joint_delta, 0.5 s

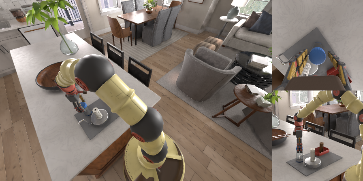R joints -11 16 27 85 0 52 -43, 622 115 131, 0 0 -100, 81 -59 0, 79. Torso joints 264. Camera 32 137 834, 43 -47 -77, -73 -68 1

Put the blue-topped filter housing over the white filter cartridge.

R500502501499500498500440
